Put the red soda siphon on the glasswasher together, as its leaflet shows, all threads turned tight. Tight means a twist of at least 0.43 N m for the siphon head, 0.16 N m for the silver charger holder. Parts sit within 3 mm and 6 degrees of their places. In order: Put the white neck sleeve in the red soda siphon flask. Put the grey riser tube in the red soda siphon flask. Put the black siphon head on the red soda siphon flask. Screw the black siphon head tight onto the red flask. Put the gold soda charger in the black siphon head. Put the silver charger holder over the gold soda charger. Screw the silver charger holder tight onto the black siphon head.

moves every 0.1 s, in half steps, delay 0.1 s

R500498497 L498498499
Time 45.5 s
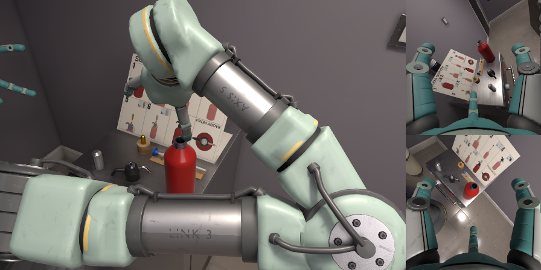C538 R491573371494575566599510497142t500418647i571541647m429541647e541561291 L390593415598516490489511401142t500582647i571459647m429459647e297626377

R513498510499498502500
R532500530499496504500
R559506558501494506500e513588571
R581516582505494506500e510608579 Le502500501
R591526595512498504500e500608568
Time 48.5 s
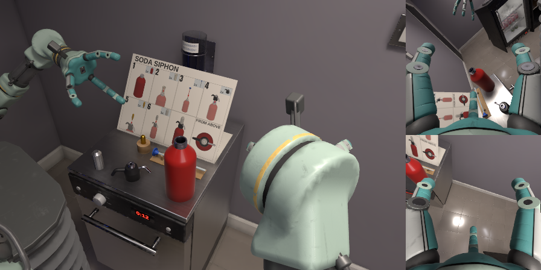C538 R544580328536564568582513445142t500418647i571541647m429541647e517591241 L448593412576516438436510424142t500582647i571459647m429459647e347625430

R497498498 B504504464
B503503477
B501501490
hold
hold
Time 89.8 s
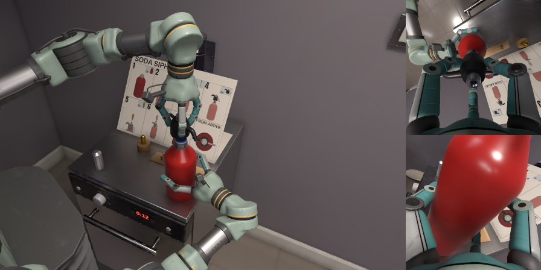C538 R495657409430500572572500570087t500431646i531531646m469531646e483665321 L493613404500600500407499536044t500530646i526485646m473485646e428574419

Rt500521502i497485500m502486500
Rt500515502i505489501m494490501
Rt500511503i510492502m489492502
Rt500509502i513494501m486494501
Rt500507502i514495501m485495501
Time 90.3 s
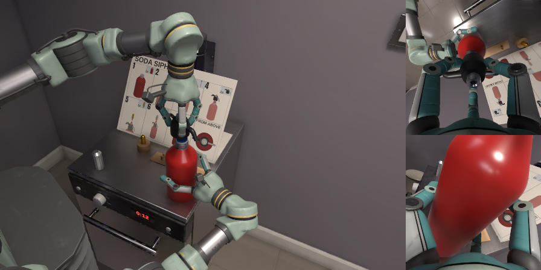C538 R495657408430500572572500570098t500428646i537532647m462532648e483665321 L493613404500600500407499536044t500530646i526485646m473485646e428574419

Rt500514502i503490500m497491500 L498502499
Rt500524503i486483498m514483498 L501510498
Rt500533501i475477494m525477494 L502516497498500499500
L502520497
L501520498
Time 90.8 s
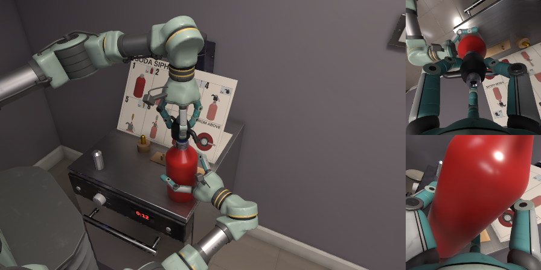C538 R495657409430500572572500570090t500431646i533531646m466531646e483665321 L494616403500600500407500536044t500530646i526485646m473485646e428577419

Ri485479496m516479496 L498522499
L498520499
L497518498
L497514500
hold
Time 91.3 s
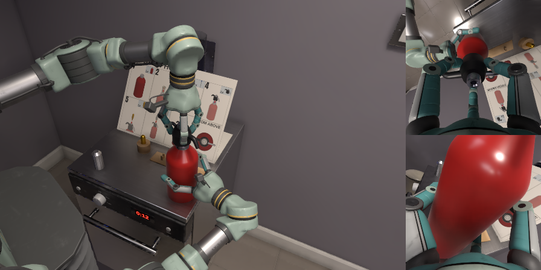C538 R495657408430500572572500570090t500431646i532532646m468532646e483665321 L494620403500600500407500536044t500530646i525485646m473485646e428580420

hold
hold
L496502499500546500500
L496502499500592500500i471519483
L494502501500628500500
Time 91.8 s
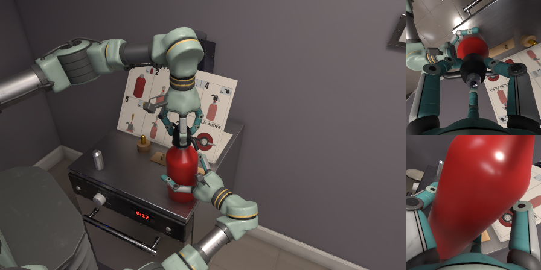C538 R495657408431501572572500569090t500431646i531532646m468532646e483665321 L495621403500600500416500554044t500530646i525484646m473485646e428579420

L496502502499640502500
L496502502499644502500
L496502502499644502500
L496500502500644500500e500488497
L496500502500644500500
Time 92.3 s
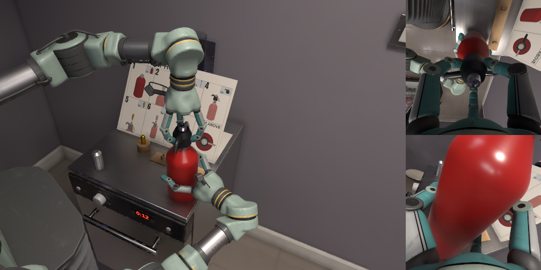C538 R495657408431501572572500569089t500431646i531532646m468532646e483665321 L495621403500600500502500600044t500530646i525484646m473485646e427574420

L494500501500644500500t499474489i472520483m532520481
L494500501499646502500
L496500499500646503500
L496500499500644503500
L496500499502644501500
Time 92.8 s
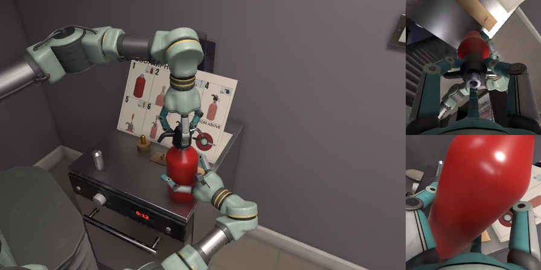C538 R495657408431500572572500569089t500431646i531532646m468532646e483665321 L495621403500600500587500549044t500530646i525485646m473485646e426571419

L496500499500644500500
L494500501500646500500
L494500501502646501500e501496496
L496500499502644501500
L494500498502644501500
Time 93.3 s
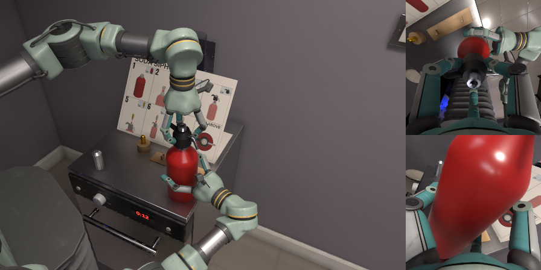C538 R495657409431500572572500569089t500431646i531532646m469532646e483665321 L495621403501600500587499451044t500531646i525485646m473485646e425568419

L494500498502644501500
L494500498502646501500
L496500499502646501500t499474489i473520484
L496500499502644501500
L496500499502644501500
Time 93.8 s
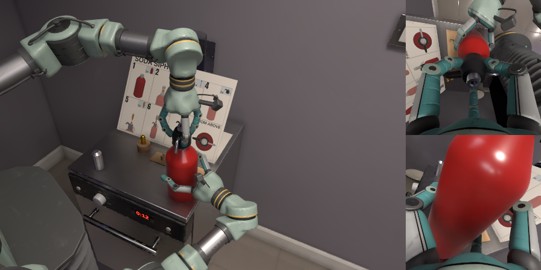C538 R495657409431500572572499569089t500431646i531532646m469533646e483665321 L495621403501600500512500401044t500530646i526485646m473485646e425566418

L496500499502644501500
L496500499500644500500
L494500501500638500500
L494500501500600500500
hold
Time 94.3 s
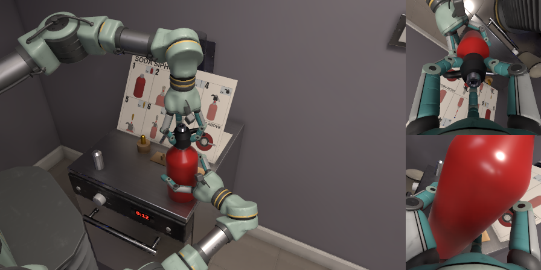C538 R495657408431501572572500569089t500431646i531532646m469533646e483665321 L495621403500600499418500442044t500530646i526485646m474484646e425563417

hold
Lt499474489i472519484m532521480
hold
hold
L496498499501496498500t500486496i485510494m517512493
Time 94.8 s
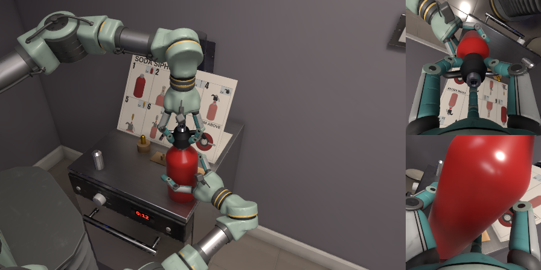C538 R495657408431501572572500569089t500431646i531532646m469533646e483665321 L495621403500600500414500449044t500530646i526485646m474484646e425563416

L496496499501494498500t500501500i499500500m501500500
L494494501500494500500t500501500i501499500m499499500
L496488502t500503500i502499500m498499500
L496474502t500503500i502499500m497499500
L496458499500496500500t500505500i503498500m495498500
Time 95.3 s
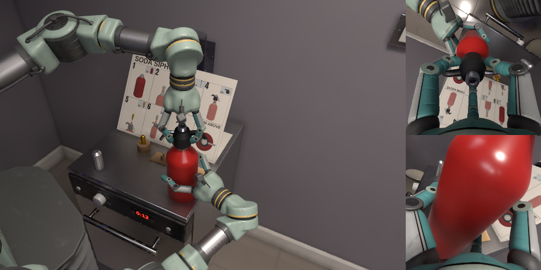C538 R496657408430501572572500570089t500432646i531532646m469533646e483665321 L494621403500600500415500447051t500533647i530483647m472482647e425563417

L496456499501486498500t500504500i504498500
L497462498501468498500t500503500i503498500m497499500
L496476499500432500500e506502495
L497486500500398500500
L497496500500376500500
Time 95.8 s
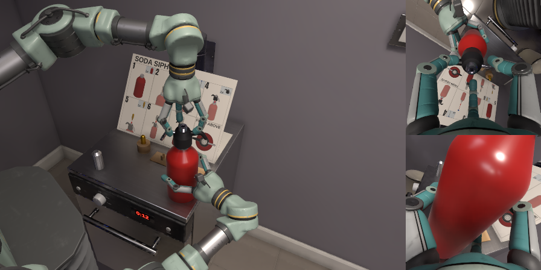C538 R495657408430500572572500570089t500432646i530532646m469532646e483664321 L494613403500600500437500422060t500538647i534481647m467481647e424560415

L497498500500366500500
L496498499500364500500
L496498499500362500500
L497498498501362498500
L497498498501362498500
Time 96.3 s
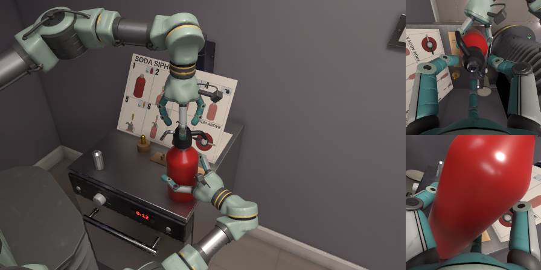C538 R495657408430500572572500570089t500432646i530532646m469532646e483664321 L494613403500600500529500404061t500538647i534481647m467481647e425561415

L496498499500362500500
L497498500500362500500e510520500
L497498500500360500500
L496498499500362500500
L496498499500362500500
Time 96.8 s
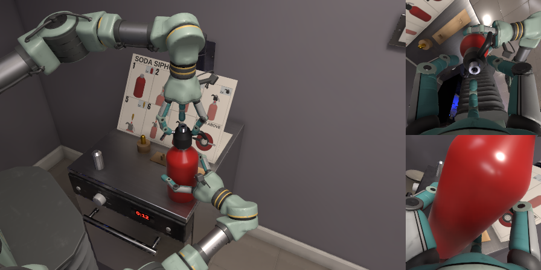C538 R495657408430500572572500570089t500432646i530532646m469532646e483665321 L495614404500600500593501464061t500538647i534481647m467481647e425563415

L496498499500362500500
L496498499501362498500
L497496498501362498500
L497496500500362500500
L497498500500362500500
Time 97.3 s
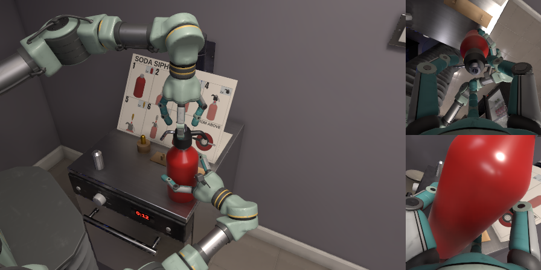C538 R495657408430500572572500570089t500432646i530532646m469532646e483665321 L494613403500600500581500559061t500538647i534481647m467481647e426565416

L496498499500360500500e512524501
L497498498500362500500
L497498498500362500500
L496498499500362500500
L496498499500362500500
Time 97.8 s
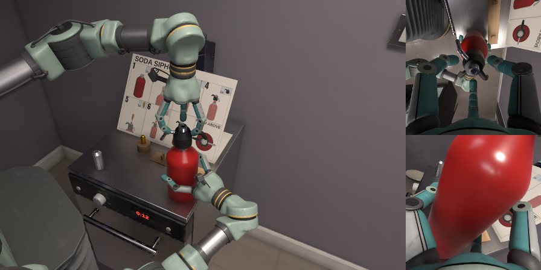C538 R495657408430500572572500570089t500432646i530532646m469532646e483665321 L494613403500600500484500599061t500538647i534481647m467481647e427569417

L496498499500362500500
L497498500500362500500
L497500500500368500500
L497506498500406500500
L497516498500448500500
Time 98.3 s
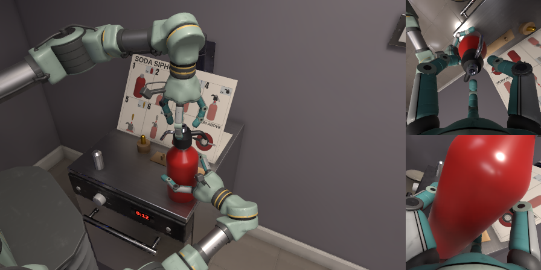C538 R495657408430500572572500570089t500432646i530532646m469532646e483665321 L494614404500600500414500551061t500538647i534481647m467481647e427572418

L496530499
L497538500
L497534500
L497522500
L496508499
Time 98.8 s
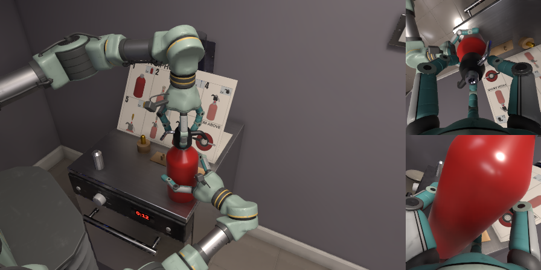C538 R495657408430500572572500570089t500432646i530532646m469532646e483665321 L495621403500600500407500538061t500538647i534481647m467481647e428577420

L496502499
hold
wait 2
Lt500495500i496502500m504502500
Lm504503500
Lt500495500i495502500m504503500
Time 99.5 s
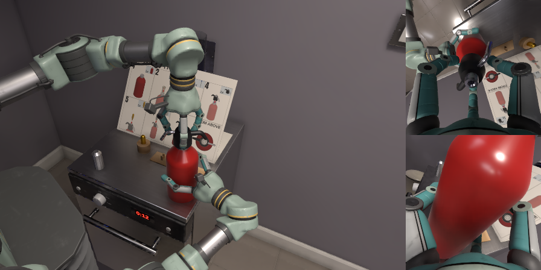C538 R495657408430500572572500570089t500432646i530532646m469532646e483665321 L494621404500600500407500538054t500535647i531482647m470482647e428578420

Lt500495500i496503500m504503500
Lt500495500i496503500m501500500
Lt500495500i500500499
Lt500499500i499501500m502501500
Lt500490496i486508495m515508495
Lt500481492i474515489m526515488
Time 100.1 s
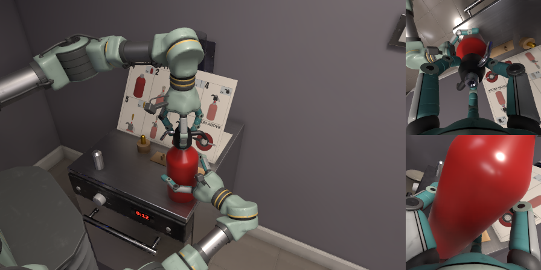C538 R495657408430500572572500570089t500432646i530532646m469532646e483665321 L494621404500600500407500538046t500528646i529484647m472484647e428578420

Lt500474488i466519481m534519481
L497496498500508500500m533519481
L496496499500546500500e502502497
L497496498500590500500
L497496498500624500500i469518482
L496496499500638500500m534516482
